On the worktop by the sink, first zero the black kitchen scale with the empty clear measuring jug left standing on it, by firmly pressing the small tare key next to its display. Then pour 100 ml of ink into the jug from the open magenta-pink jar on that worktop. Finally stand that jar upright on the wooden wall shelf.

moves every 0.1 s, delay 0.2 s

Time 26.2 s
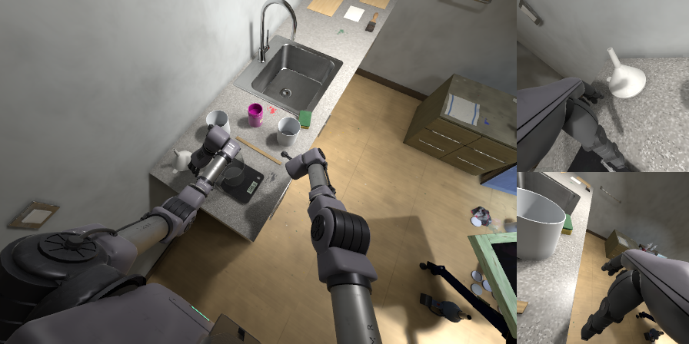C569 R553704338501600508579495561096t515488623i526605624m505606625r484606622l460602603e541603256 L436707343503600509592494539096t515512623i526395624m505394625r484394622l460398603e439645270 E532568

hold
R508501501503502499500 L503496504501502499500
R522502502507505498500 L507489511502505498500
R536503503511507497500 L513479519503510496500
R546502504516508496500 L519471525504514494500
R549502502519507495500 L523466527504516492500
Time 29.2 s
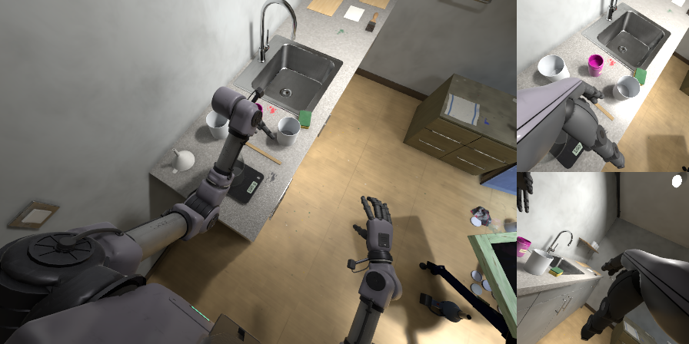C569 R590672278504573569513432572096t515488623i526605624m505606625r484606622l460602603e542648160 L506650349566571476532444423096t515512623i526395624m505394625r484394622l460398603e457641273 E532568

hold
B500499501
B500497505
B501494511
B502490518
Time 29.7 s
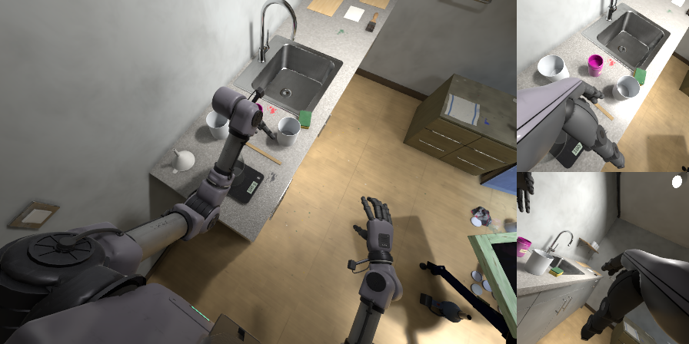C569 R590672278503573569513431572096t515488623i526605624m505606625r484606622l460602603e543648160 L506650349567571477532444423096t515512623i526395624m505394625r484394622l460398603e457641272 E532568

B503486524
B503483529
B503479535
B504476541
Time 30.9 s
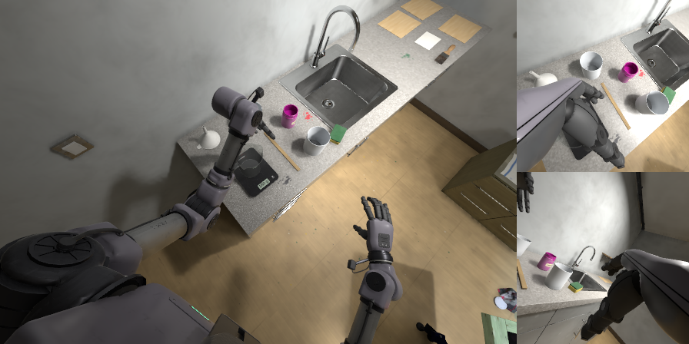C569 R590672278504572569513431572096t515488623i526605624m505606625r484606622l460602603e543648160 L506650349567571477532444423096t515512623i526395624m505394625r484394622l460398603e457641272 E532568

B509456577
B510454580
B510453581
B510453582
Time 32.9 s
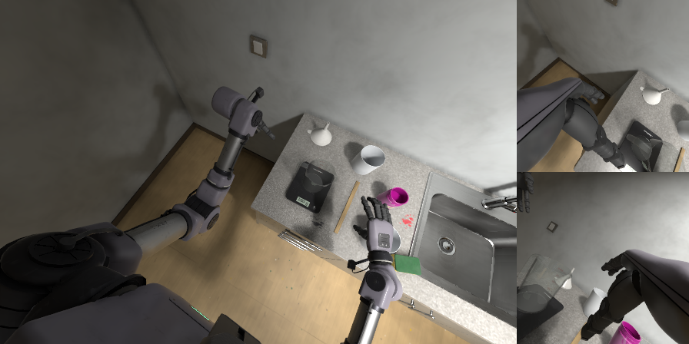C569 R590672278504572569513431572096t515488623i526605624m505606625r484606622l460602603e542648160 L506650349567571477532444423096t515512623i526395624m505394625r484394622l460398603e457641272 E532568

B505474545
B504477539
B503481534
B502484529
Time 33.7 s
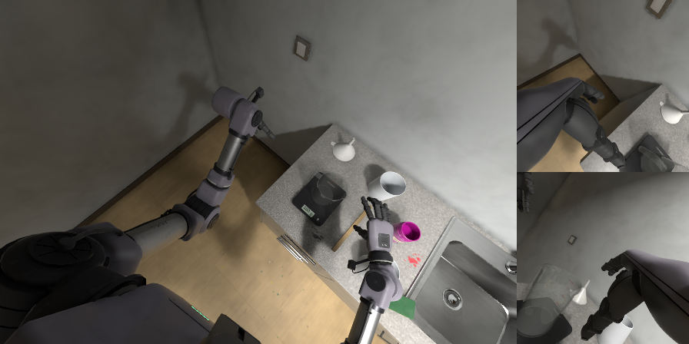C569 R590672278504573569513431572096t515488623i526605624m505606625r484606622l460602603e543648160 L506650349567571477532444423096t515512623i526395624m505394625r484394622l460398603e457641272 E532568

hold
hold
hold
L500500500
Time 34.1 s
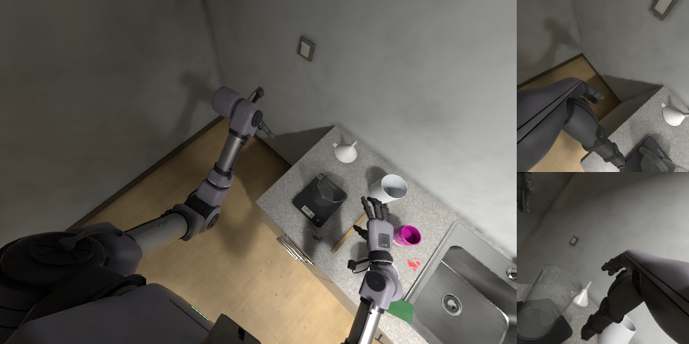C569 R590672278503573569513431572096t515488623i526605624m505606625r484606622l460602603e543648160 L506650349567571477532444423096t515512623i526395624m505394625r484394622l460398603e457641272 E532568

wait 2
Rt502501501i500501499
Rt527518502i501506497m500506499r500502499
Rt554548492i502522488m500520496r499511496l499503498
Rt557576473i503530481m500534487r497525488l498508494
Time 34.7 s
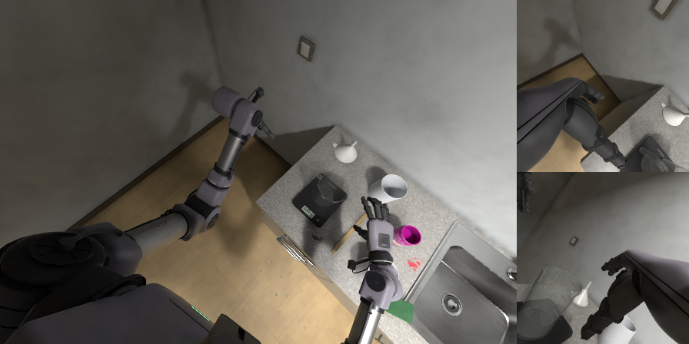C569 R590672278503572569513431572096t516489623i526605624m505606625r484606622l460602603e543648160 L506650349567571477532444423096t515512623i526395624m505394625r484394622l460398603e457641272 E532568

Rt527590455i503528479m500534484r497526486l496516487
Rt493573458i502516486m500523485r498523484l496516486
Rt479543475m500511491
Rt484516492i500499500m500505495
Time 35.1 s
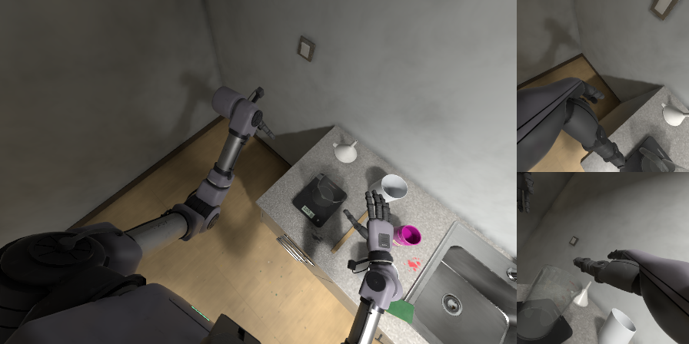C569 R590672278503572569513431572051t580574591i529637604m505643612r481632610l458612596e543648160 L506650349567571477532444423096t515512623i526395624m505394625r484394622l460398603e457641272 E532568

Rt494498504i498482515m500487509r500497503
Rt494482512i495451527m500444519r503467517l503487508
Rt485468513i492422523m500404495r507419507l511448512
Rt472458505i493426510m500413461r508407467l516423486
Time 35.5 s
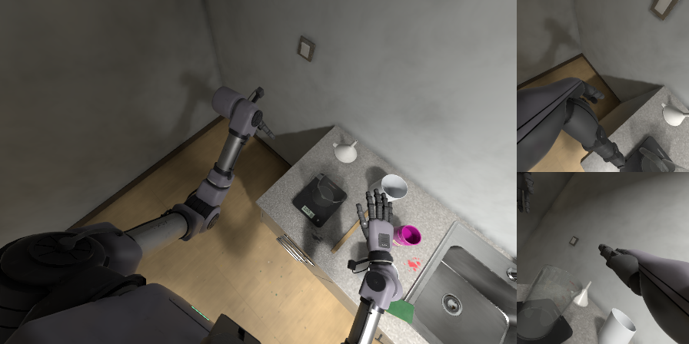C569 R590672278503572569513431572023t560599579i529631609m505642612r481638604l457617591e543648160 L506650349567571477532444423096t515512623i526395624m505394625r484394622l460398603e457641272 E532568

Rt467459495i496454498m500450454r505435448l513436463
Rt476472492i498483497m500486472r501478456l506470458
Rt489488495i500496499
Rt497497498i500497499m500499494
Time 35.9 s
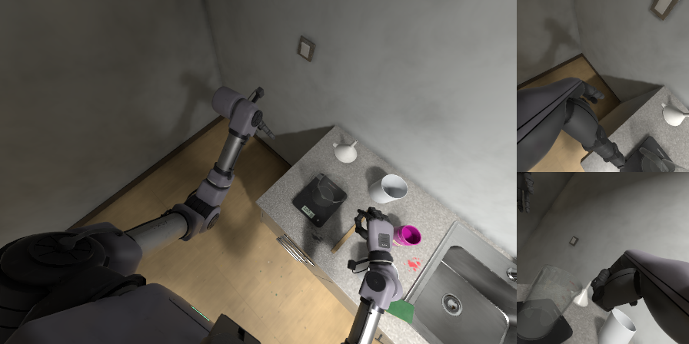C569 R590672278503572569513431572000t531553586i521551625m505545582r489540575l473539574e543648160 L506650349567571477532444423096t515512623i526395624m505394625r484394622l460398603e457641272 E532568

R498503499500500501500t498498499i500496499l500500497
R492511498499500503500
R485522496498500505500
R476532494497499508500t499499499
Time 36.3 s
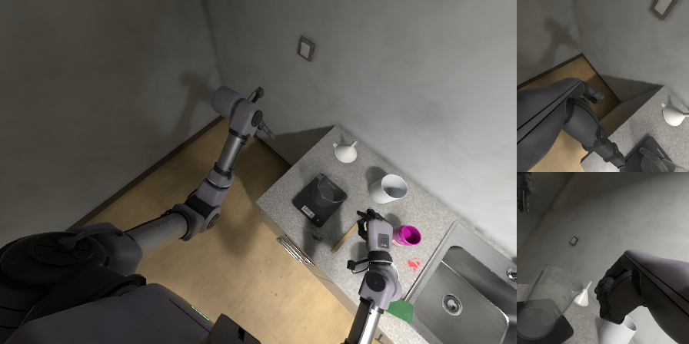C569 R589673278503573569514432572000t522545581i520548625m505543574r489540567l473537560e542648160 L506650349567571477532444423096t515512623i526395624m505394625r484394622l460398603e457641272 E532568

R469538491496499511500
R465540490496500512500
R467535491496500510500
R474526492497499508500
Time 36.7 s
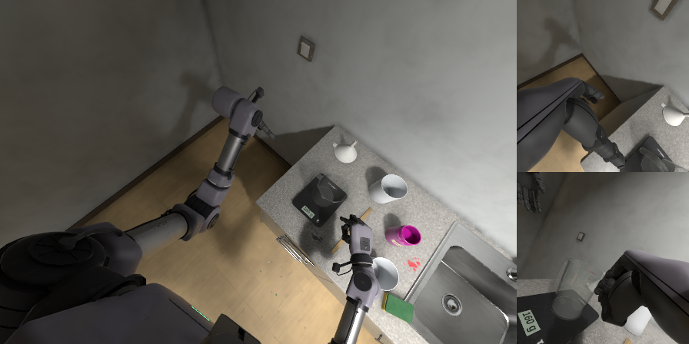C569 R578688274492576565522438575000t521544580i520547625m505543574r489540566l473537559e535649159 L506650349567571477532444423096t515512623i526395624m505394625r484394622l460398603e457641272 E532568

R483516495499499506500
R492507497
R498502499
hold
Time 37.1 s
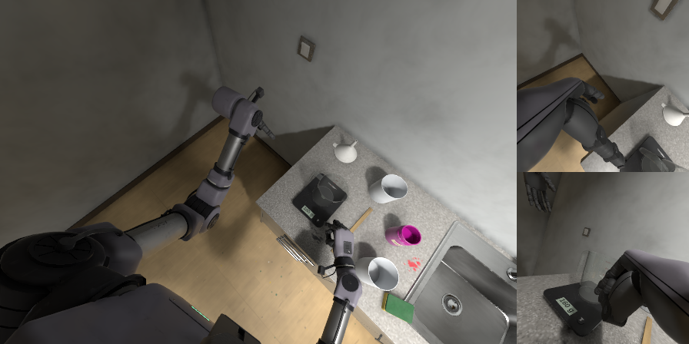C569 R567698271484576563528443577000t521544580i520547625m505543574r489540566l473537559e528649159 L506650349567571477532444423096t515512623i526395624m505394625r484394622l460398603e457641272 E532568

hold
R500510506
R500522511
R500530514
R500533513
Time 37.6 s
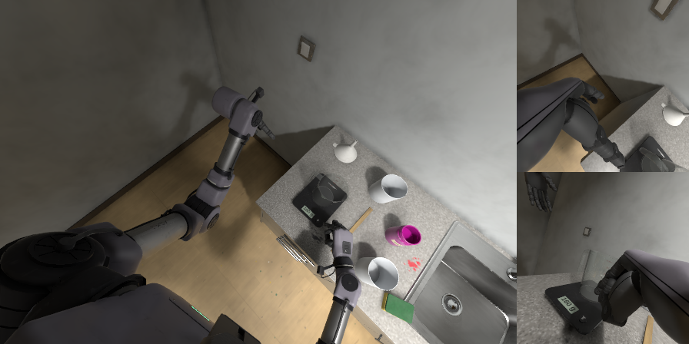C569 R567700272484576563528443577000t521544580i520547625m505543574r489540566l473537559e528649160 L506650349567571477532444424096t515512623i526395624m505394625r484394622l460398603e457641273 E532568

R500529509499500500500
R500523504
R500517500
R500513499
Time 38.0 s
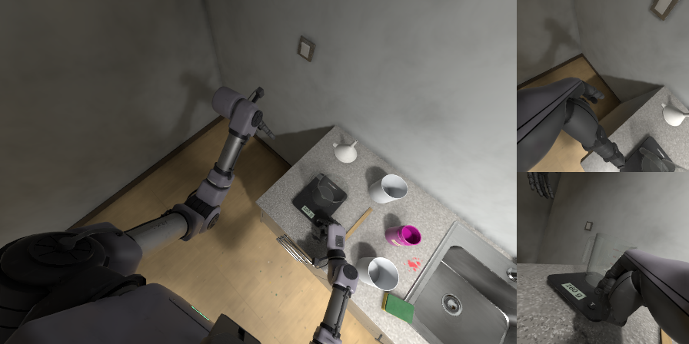C569 R567713277484576562528443577000t521544580i520547625m505543574r489540566l473537559e533651169 L506650349567571477532444423096t515512623i526395624m505394625r484394622l460398603e457641272 E532568

R500511500
R500510500
R500509499
hold
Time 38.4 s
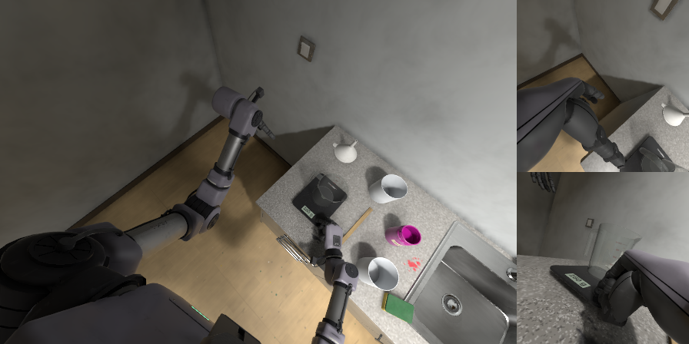C569 R567719278483576563528443577000t521544580i520548625m505543574r489540566l473537559e536651172 L506650349567571477532444423096t515512623i526395624m505394625r484394622l460398603e457641272 E532568

Ri500497499
hold
hold
R499496500i500496499
R500483500
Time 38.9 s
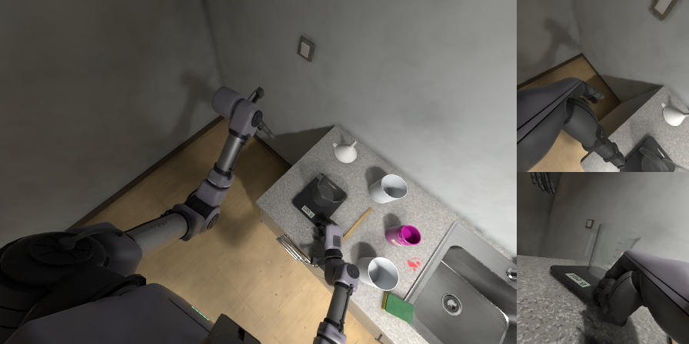C569 R567719278483576563528442577000t521544580i521549625m505543574r489540566l473537559e536651171 L506650349567571477532444424096t515512623i526395624m505394625r484394622l460398603e457641272 E532568

R505468499499501501500i500496499
R512458496499503502500i500501500
R523459492499505504500
R533463489498506507500
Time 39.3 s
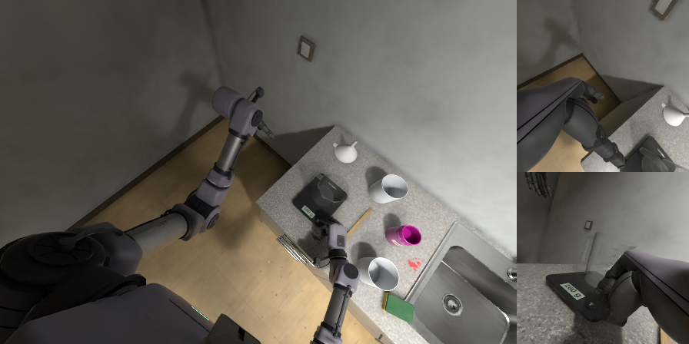C569 R569709277483577562529444578000t521544580i520546624m505543574r489540566l473537559e533651168 L506650349567571477532444423096t515512623i526395624m505394625r484394622l460398603e457641273 E532568

R539469487497507508500
R542473486497508509500
R545479485498508509500
R546484485498508509500
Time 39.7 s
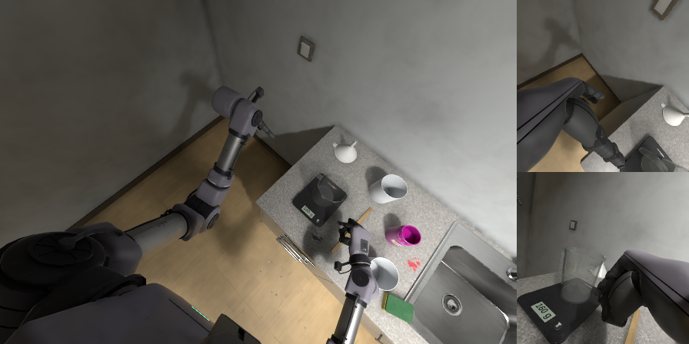C569 R583694272481577560542451576000t521544580i520545624m505543574r489540566l473537559e536649161 L506650349567571477532444423096t515512623i526395624m505394625r484394622l460398603e457641273 E532568

R549488484497509510500
R549492484496509510500
R549495483496509510500i500502501
R549497483497509510500
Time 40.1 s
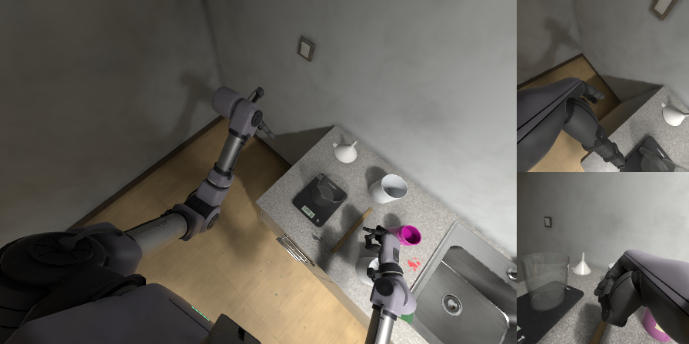C569 R604687265476577560558462572000t521544580i520545624m505543574r489540566l473537559e552645155 L506650349567571477532444423096t515512623i526395624m505394625r484394622l460398603e457641273 E532568

R548498483497509510500
R549499483496509510500
R549499483496509510500
R550499483497509510500
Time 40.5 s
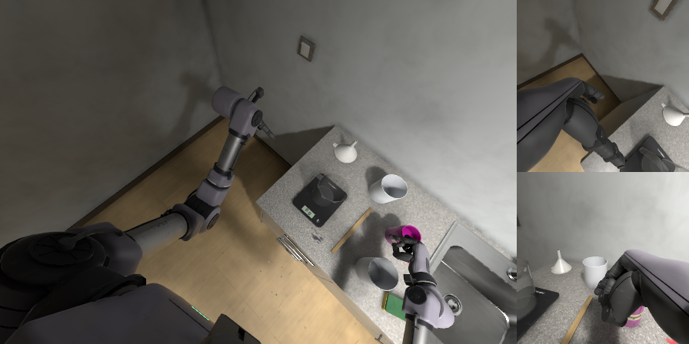C569 R625686258472576559572476565000t521544580i520547624m505543574r489540566l473537559e568638152 L506650349567571477532444423096t515512623i526395624m505394625r484394622l460398603e457641272 E532568

R550500483496509510500
R548500484496509509500
R541501486497508508500
R533501488497506507500
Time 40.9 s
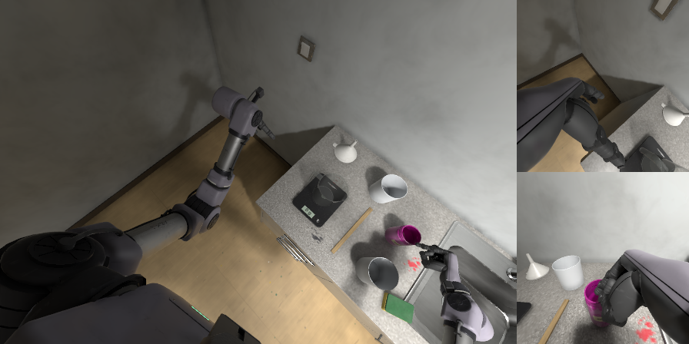C569 R647686251468574559583491556000t521544580i520547624m505543574r489540566l473537559e582631156 L506650349567571477532444423096t515512623i526395624m505394625r484394622l460398603e457641272 E532568

R518501494
R506500498
hold
hold
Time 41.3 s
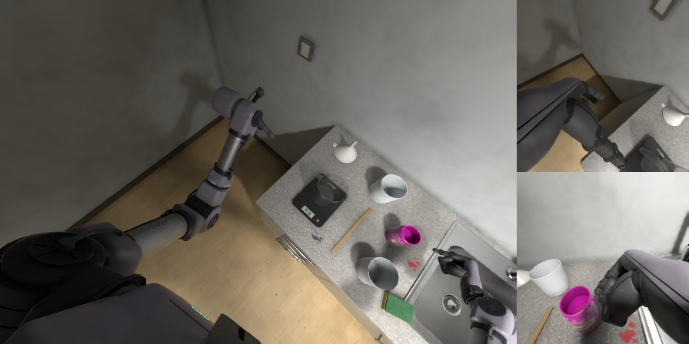C569 R658686247466573559587500550000t521544580i520547624m505543574r489540566l473537559e589627162 L506650349567571477532444423096t515512623i526395624m505394625r484394622l460398603e457641272 E532568

Ri500501500
Rt500500508i501509503m500500505
Rt498492529i502527505m500503521r500499513l500499505
Rt496468543i504548503m500525543r500509538l500501527
Rt495449535i505547499m500549544r497545554l496525547
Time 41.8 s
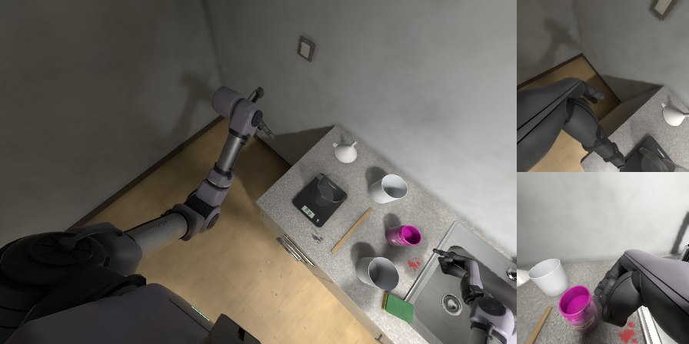C569 R658686247466573559587500550000t521544581i520547624m505543575r489540566l473537559e589627162 L506650349567571477532444423096t515512623i526395624m505394625r484394622l460398603e457641272 E532568

Rt496454516m500558529r495564541l489555541
Rt498470501i502518496m500535511r495557517l488559519
Rt499488497m500519500r498524501
Rm500508500r499510499l496518494
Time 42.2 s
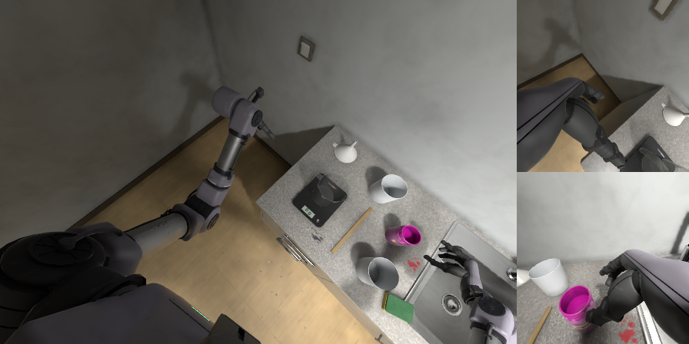C569 R658686247466573559587500550077t516500626i525598627m505586624r487576622l469558606e589627162 L506650349567571477532444423096t515512623i526395624m505394625r484394622l460398603e457641272 E532568

Rm500506499l498508496
Rt500499500
hold
hold
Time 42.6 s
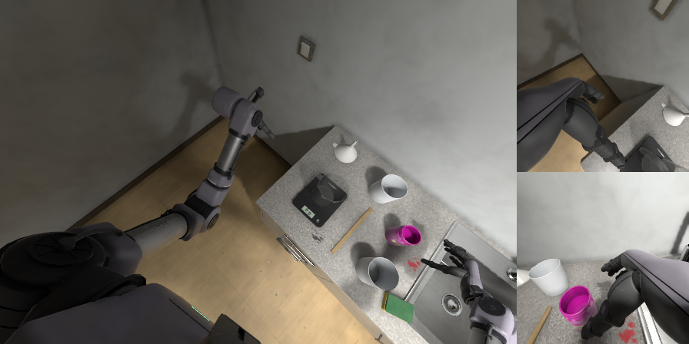C569 R658686247466573559587500550096t515488623i526603625m505606626r484605622l461600604e589627162 L506650349567571477532444423096t515512623i526395624m505394625r484394622l460398603e457641272 E532568

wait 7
R495511507
R490523515
R485532521
R484535523t500502501i500499500m500498500r500498499l500499500
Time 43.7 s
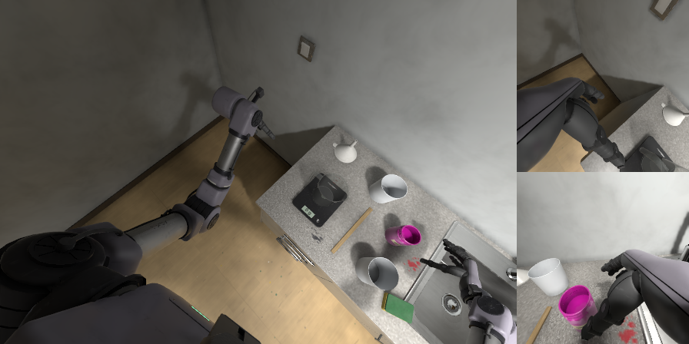C569 R658688248466573559587500550096t515488623i526604625m505606625r484606622l461600604e588628164 L506650349567571477532444424096t515512623i526395624m505394625r484394622l460398603e457641273 E532568

R485533522l500499500
R488528519t500505501r500499500l500499501
R491523515t500501500i500502499r500497500
R493518512t500509502i500499500m500495500
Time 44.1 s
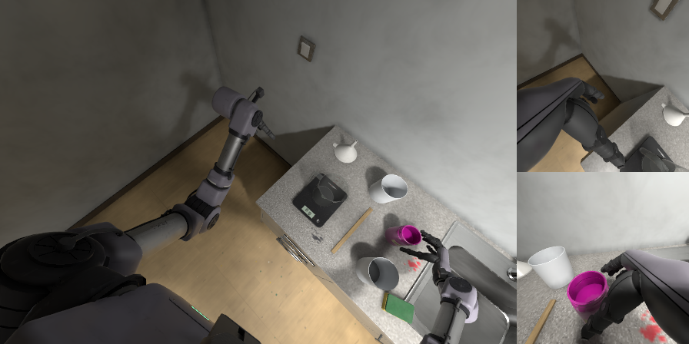C569 R651702257466573559587500550096t515489623i525600626m505605625r484604622l461598605e583634177 L506650349567571477532444423096t515512623i526395624m505394625r484394622l460398603e457641272 E532568

R496511507t500517504i500494501m500492501
Rt500501500i500504498m500498500
Rt500495499i501508497
Ri501512497m500499500r500498500l500501500
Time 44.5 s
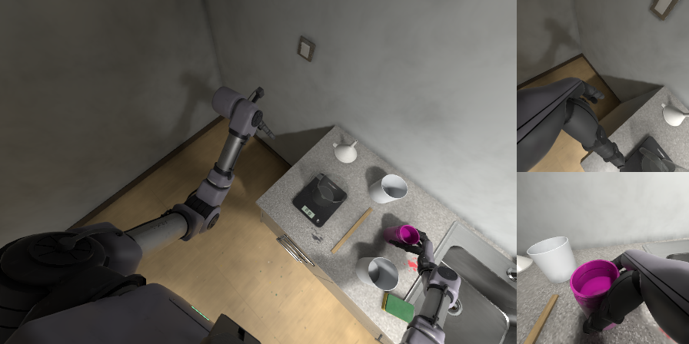C569 R648710263466573559587500550085t515497625i525594628m505600625r484601622l461599605e583634186 L506650349567571477532444423096t515512623i526395624m505394625r484394622l460398603e457641272 E532568

Ri501508498m500495500r500495500l500499501
Rr500495500l500498501
Rm500495500r500495500l501496502
Rm500495500r500495500
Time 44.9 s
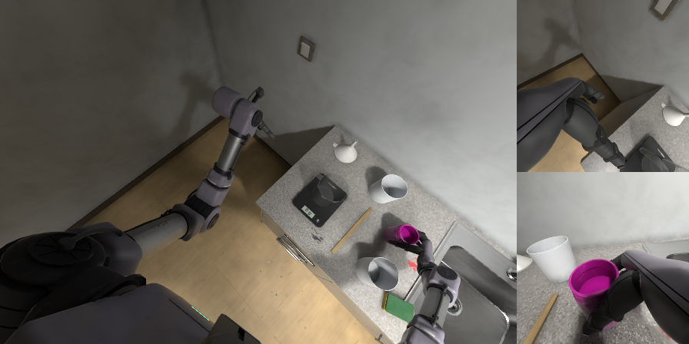C569 R648710263466573559587500550093t515492624i526602626m505598625r485599622l461599605e583634186 L506650349567571477532444423096t515512623i526395624m505394625r484394622l460398603e457641272 E532568

Rm500495500r500495500l501497501
Rm500495500r500495500l501496502
Rm500495500r500495500
Rm500495500r500495500
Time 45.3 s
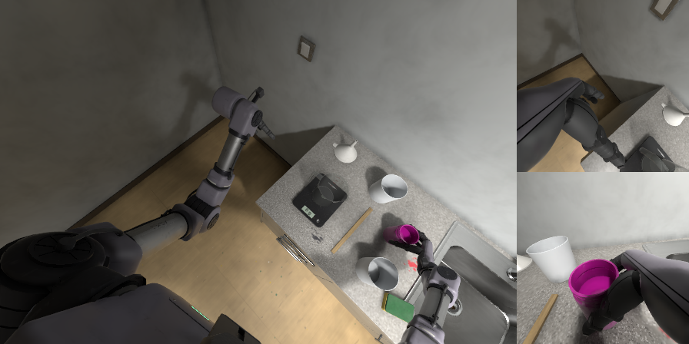C569 R648710263466573559587500550090t515492624i526604625m505592625r485593622l462595607e583634186 L506650349567571477532444423096t515512623i526395624m505394625r484394622l460398603e457641272 E532568

Rm500495500r500495500l501496502
Rm500495500r500495500l501497501
Rm500499500r500499500
Rt500513503i500493502m500497500r500504500
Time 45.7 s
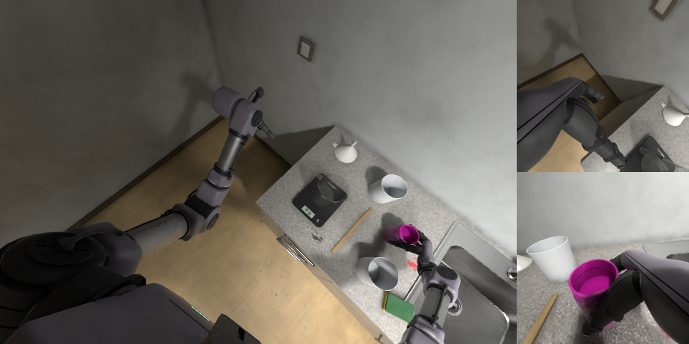C569 R648710262466573559587500550088t515492624i526604625m505586625r486587621l463591608e583634186 L506650349567571477532444423096t515512623i526395624m505394625r484394622l460398603e457641272 E532568

Rt501528503i499486503m500494499
Rt501539501i499480504m500491498
Rt501532499i499485502m500487497
R500498500t501525499i499489501m500482496
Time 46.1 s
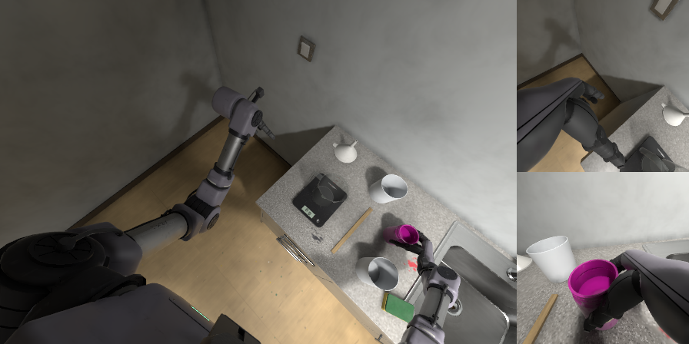C569 R648710262466573559587500550077t515500626i525597627m505586626r486588622l464587610e583634186 L506650349567571477532444423096t515512623i526395624m505394625r484394622l460398603e457641272 E532568

R500490500m500482497
R500478500i500492501
R501464500t503526499
R500455501
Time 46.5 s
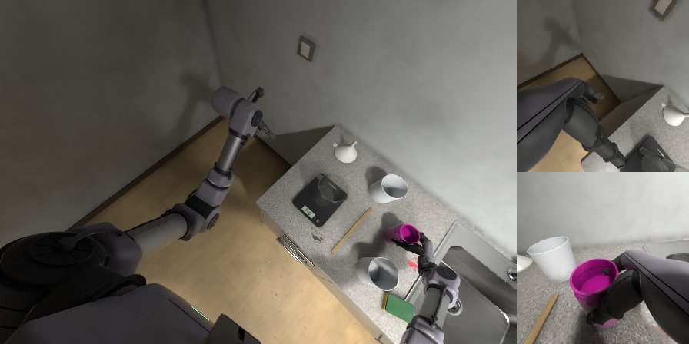C569 R648708262466573559587500550068t514506627i524589628m505587625r485589621l464587610e582635184 L506650349567571477532444423096t515512623i526395624m505394625r484394622l460398603e457641272 E532568

R498451502
R496451503
R493453505
R491455507
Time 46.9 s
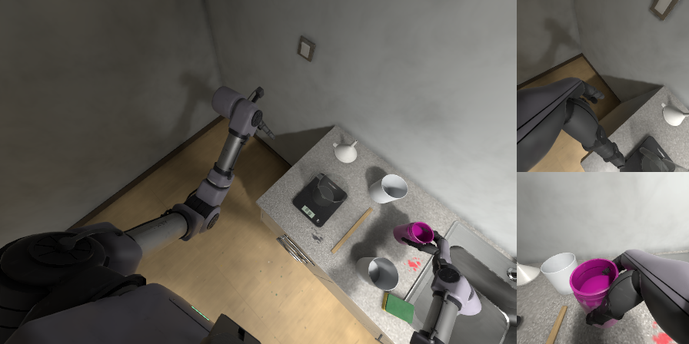C569 R647690263467574559587500550069t514505627i524590628m505587625r485589621l464587610e580636172 L506650349567571476532444424096t515512623i526395624m505394625r484394622l460398603e457641273 E532568

R490464506
R492473505
R496486503
hold
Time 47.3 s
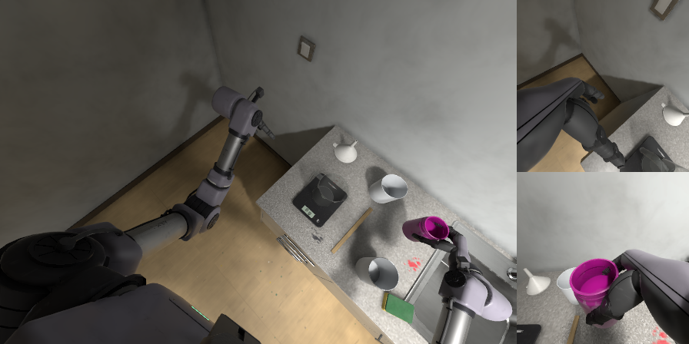C569 R643672265467574559587500550069t514505627i524590628m505587625r485589621l463587610e581634165 L506650349567571476532444423096t515512623i526395624m505394625r484394622l460398603e457641273 E532568

hold
R500499500
R499498501
R494497507501496499500
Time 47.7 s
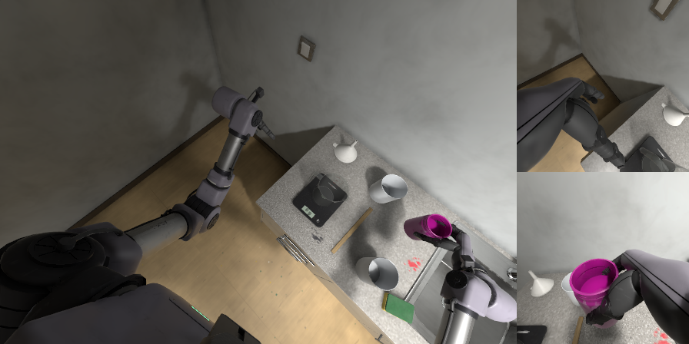C569 R642669266466573559587500550069t514505627i524590628m505587625r485589621l463587610e581634164 L506650349567571477532444423096t515512623i526395624m505394625r484394622l460398603e457641273 E532568

R486496513501492498500
R477494521501487497500
R470493527501483496500
R466492531502481495500
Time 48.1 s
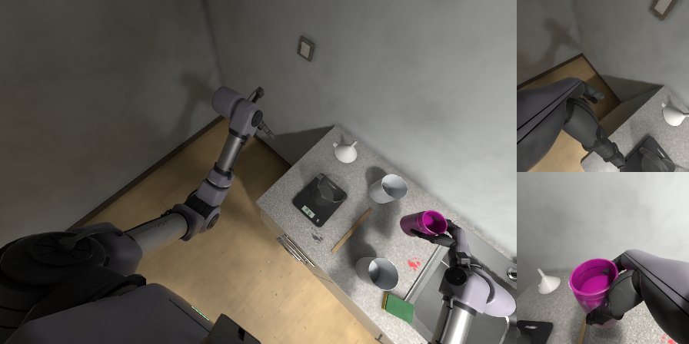C569 R638667269463574557582497557069t514505627i524590628m505587625r485589621l463587610e581635166 L506650349567571477532444423096t515512623i526395624m505394625r484394622l460398603e457641272 E532568

R464491534502479495500
R463491534502479495500
R462491534502478494500
R463492533502479494500
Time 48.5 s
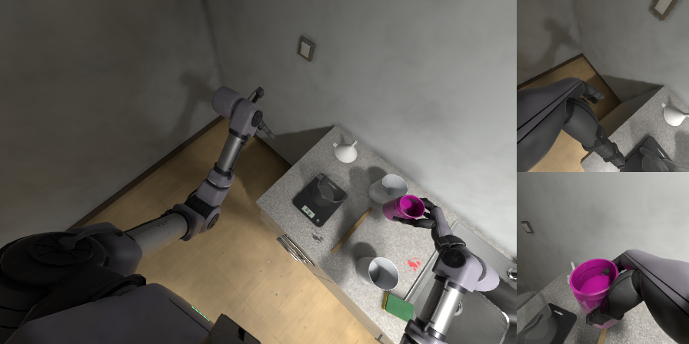C569 R622664283453576546561490579069t514505627i524590628m505587625r485589621l463587610e578638177 L506650349567571477532444423096t515512623i526395624m505394625r484394622l460398603e457641272 E532568

R463491534503481493500
R462492535505484490500
R462495534507488487500
R465497531510494485500t502530498i500491500m500488498
